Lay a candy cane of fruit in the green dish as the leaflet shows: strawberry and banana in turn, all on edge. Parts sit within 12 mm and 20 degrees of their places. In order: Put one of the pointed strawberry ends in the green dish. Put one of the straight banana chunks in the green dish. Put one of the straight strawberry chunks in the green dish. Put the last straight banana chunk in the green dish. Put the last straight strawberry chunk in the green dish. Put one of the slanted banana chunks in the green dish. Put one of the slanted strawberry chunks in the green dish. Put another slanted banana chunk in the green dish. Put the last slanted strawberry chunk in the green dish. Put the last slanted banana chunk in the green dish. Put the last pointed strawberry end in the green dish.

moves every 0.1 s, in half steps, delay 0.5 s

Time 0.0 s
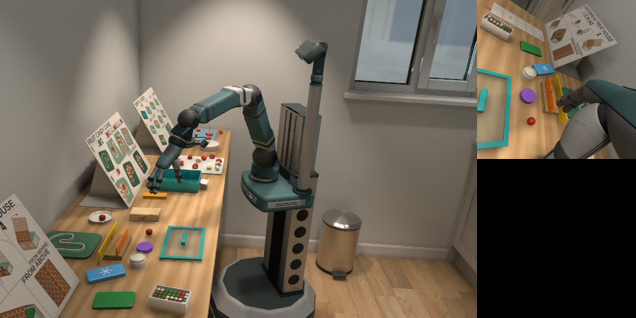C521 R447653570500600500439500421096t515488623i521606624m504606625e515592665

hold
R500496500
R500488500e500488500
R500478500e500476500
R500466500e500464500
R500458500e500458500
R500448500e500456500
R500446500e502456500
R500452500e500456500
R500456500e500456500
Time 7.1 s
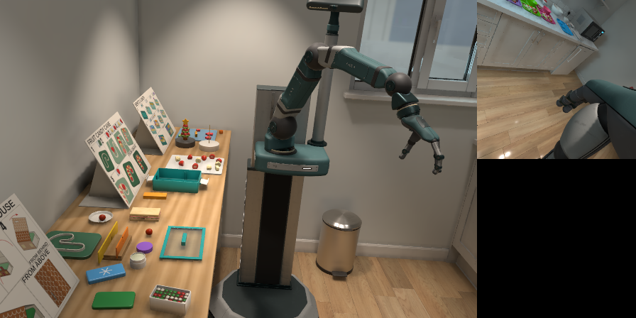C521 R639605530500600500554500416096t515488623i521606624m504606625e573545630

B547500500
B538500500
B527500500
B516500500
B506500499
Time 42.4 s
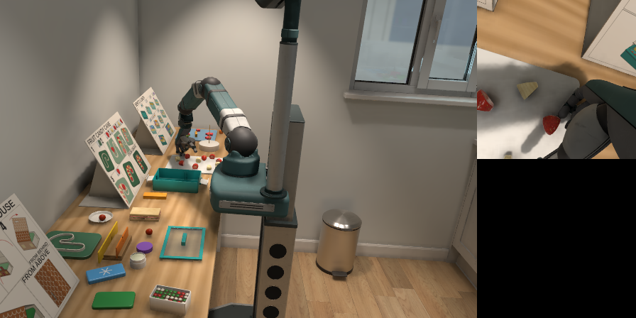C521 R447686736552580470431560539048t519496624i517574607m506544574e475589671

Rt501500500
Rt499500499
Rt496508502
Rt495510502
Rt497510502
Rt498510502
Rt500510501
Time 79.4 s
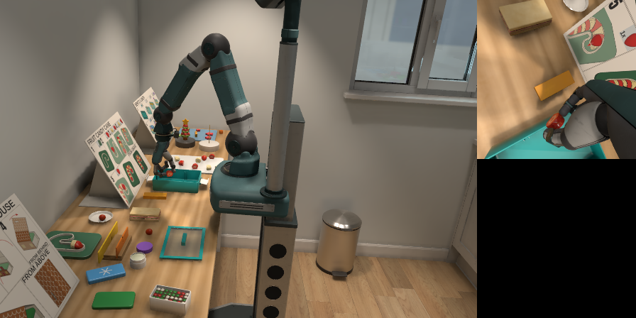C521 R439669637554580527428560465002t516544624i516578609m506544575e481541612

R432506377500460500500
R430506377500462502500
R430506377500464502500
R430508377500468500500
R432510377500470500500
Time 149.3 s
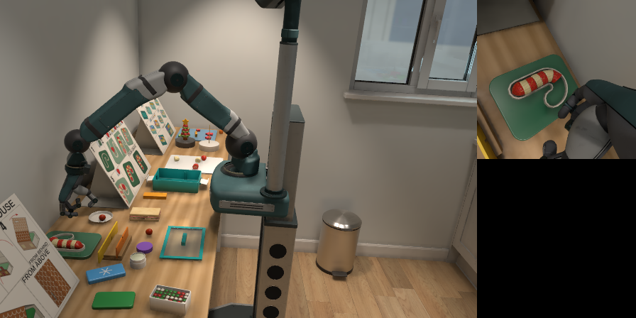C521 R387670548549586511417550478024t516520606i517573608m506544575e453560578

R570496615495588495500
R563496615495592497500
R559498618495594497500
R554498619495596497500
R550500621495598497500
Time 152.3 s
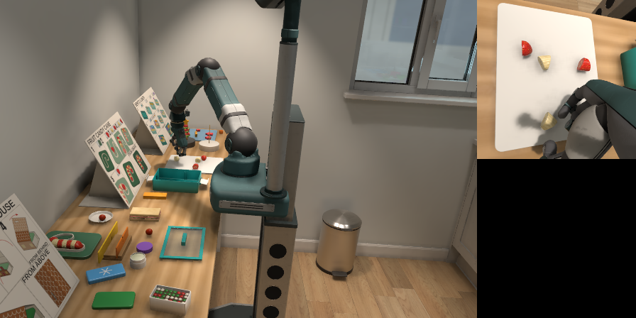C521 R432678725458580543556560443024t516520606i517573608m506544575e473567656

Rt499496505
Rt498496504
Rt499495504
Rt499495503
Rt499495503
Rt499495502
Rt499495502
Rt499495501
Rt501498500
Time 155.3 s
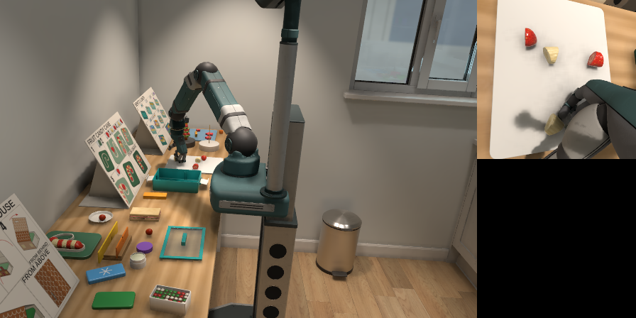C521 R431687726457580542557560444048t516496624i517573607m506544575e471572659

Rt500510500
Rt502509500
Rt503509500
Rt501510499
Rt498511498
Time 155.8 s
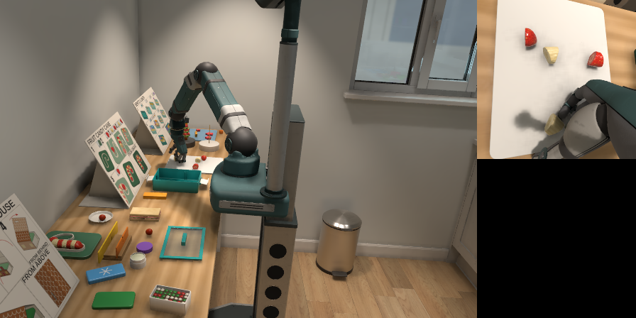C521 R431687726457580542557560444031t514513627i517573607m506544575e471572659

Rt498511498
Rt500511498
Rt502511497
Rt502511496
Rt502512496
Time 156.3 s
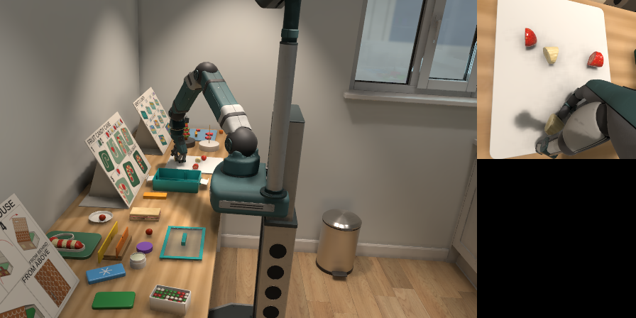C521 R431687726457580542557560444016t517528627i517573607m506544575e471572659

Rt501511496
Rt502511496
hold
Rt501509497
hold
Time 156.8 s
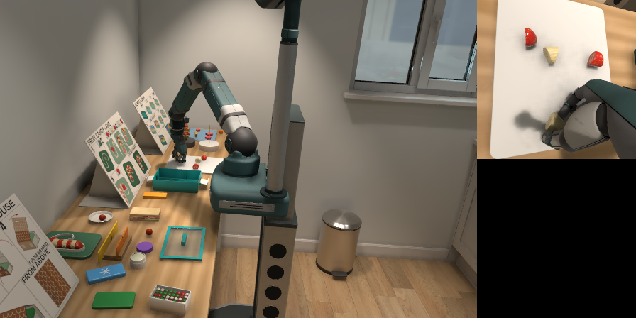C521 R431687726457580542557560444004t516540625i516575608m506544575e471572659

hold
R500494500
R500484500
R500470500
R500460498
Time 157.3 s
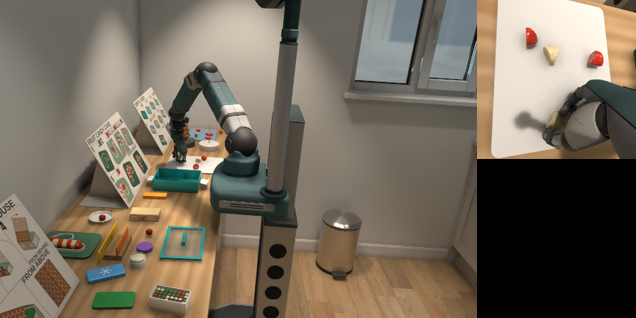C521 R431686726457580542557560444003t516542624i516576608m506544575e471572658

R504458484500494500500
R508462465500486500500
R513466435500476500500
R518474406500464500500
R519482381500452500500
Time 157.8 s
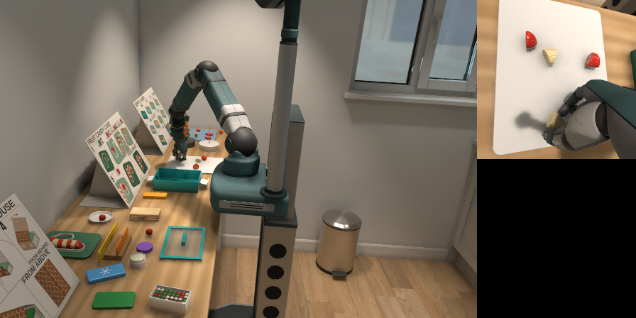C521 R431683726457580542557560444002t516543624i516577608m506544575e472570657

R518486369500444500500
R515490364500440500500
R511492363499438498500
R505492366499436498500
R500492369499432498500
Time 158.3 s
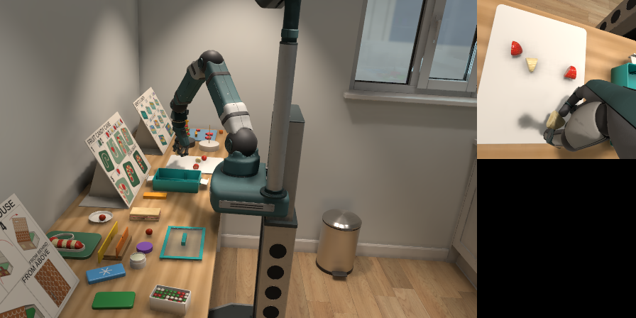C521 R434673712450580534566560456002t516543624i516577608m506544575e476557647

R497494370499428498500
R491496373500424500500
R486496376500422500500
R482496377499420498500
R475496379499416498500
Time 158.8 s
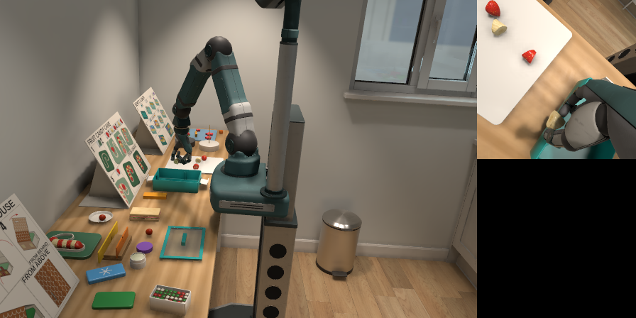C521 R437671674439580502580561498002t516543624i516577608m506544575e484544627

R470498380500412500500
R466498383500412500500
R459498386500412500500
R452500388500412500500
R448502387500414500500
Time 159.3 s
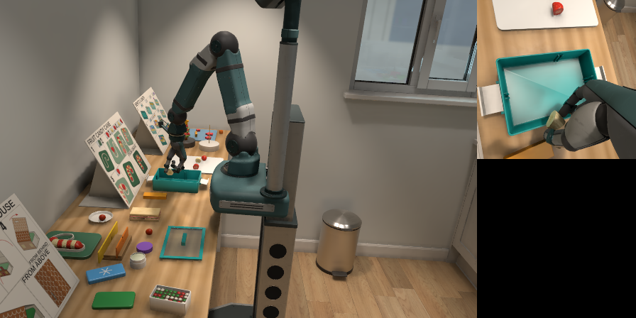C521 R435669637453580462562560550002t516543624i516577608m506544575e488539612

R442502388500416500500
R437502391500418500500
R432504394500422500500
R426504394500426502500
R419506397500430502500
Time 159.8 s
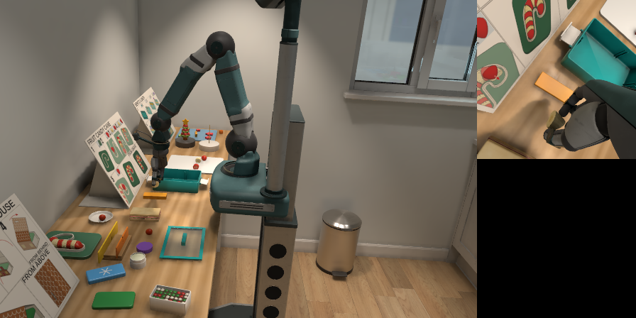C521 R428669605496580440505560580002t516543624i516577608m506544575e484539604

R415508398500432502500
R411508399500434500500
R406510400500436500500
R400512401500440502500
R397516404500442502500
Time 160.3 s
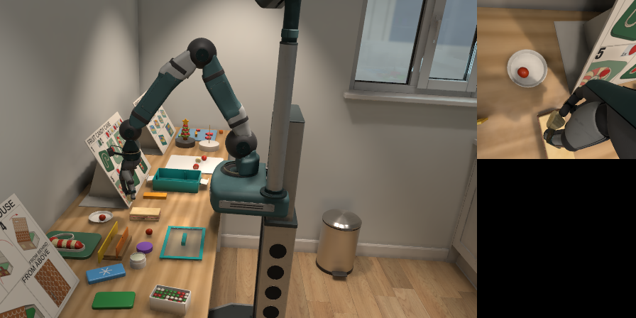C521 R413670576539580454449560561002t516543624i516577608m506544575e469545594

R401518415500448502500
R412520428500458502500
R436516450500472502500
R460512470500484502500
R481506485500492502500
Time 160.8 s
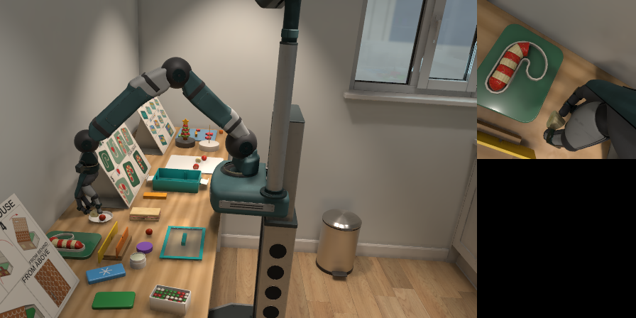C521 R390672550559579485423561520002t516543624i516577608m506544575e451561579

hold
hold
hold
hold
hold
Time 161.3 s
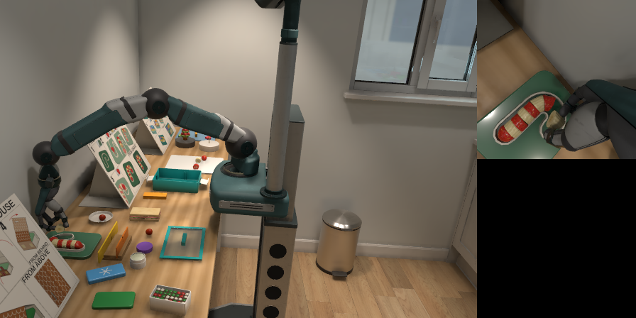C521 R371676534560580506421561492002t516543624i516577608m506544575e438584569

R497502503495502511500
R495504505491502522500
R494502507490502526500
R492506506490502526500
R491512504492502519500
R493514503495500511500
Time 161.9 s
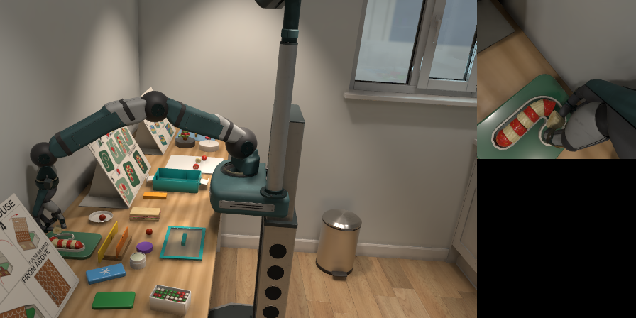C521 R370677534559581506420559491002t516543624i516577608m506544575e437585569

R496516501
R498516500
R499516498
R501516496
R501512496
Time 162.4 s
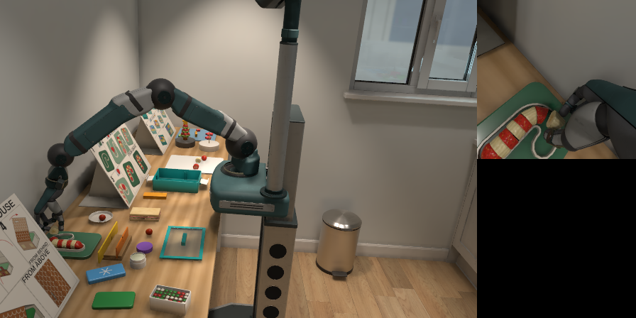C521 R367679535541591498410541488002t516543624i516577608m506544575e442575572

R500510498
hold
R500504500
hold
hold
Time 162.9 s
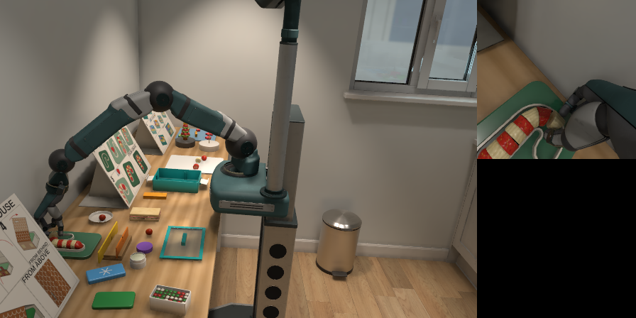C521 R367684534540591498409540488002t516543624i516577608m506544575e441577571

hold
Rt503490502i500499500
Rt504490502i500499500
Rt504490502i500501500
Rt503491501i500501500
Rt501496500
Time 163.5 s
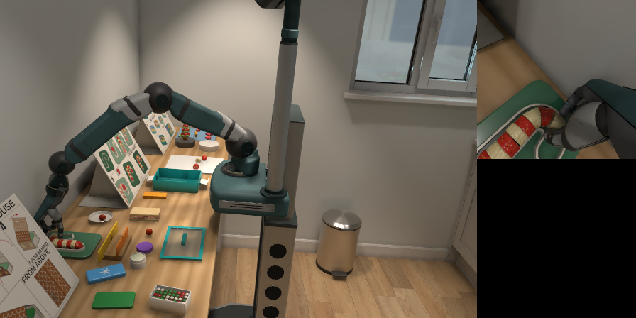C521 R367685534540591497409540488002t516543624i516577608m506544575e440578571

Rt499498499
Rt497498499
Rt498497499
Rt498495500
Rt498494500
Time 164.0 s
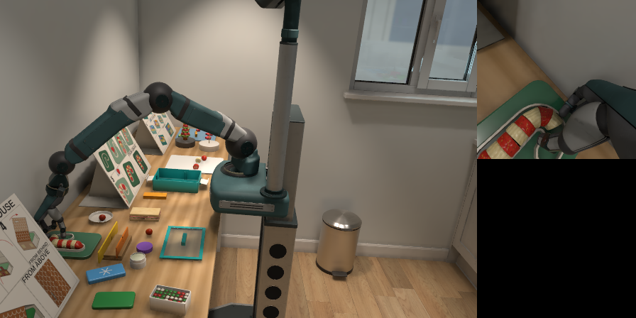C521 R367685534540591497409540488014t520532626i516577608m506544575e440578571

Rt499494500
Rt499495500
Rt499491499i500497500
R500496500t500494492
R498494500t499496483i500497499
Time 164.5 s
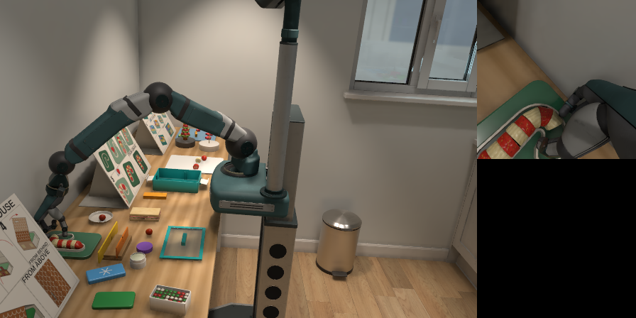C521 R367685534540591497409540488018t518527625i516577608m506544575e440578571

R498490500t499499484
R500486500t499502491
R500478500t499499504i501495499m500500499
R501472502t500498501i500500501
R510468511500498500500t500504496i500497499
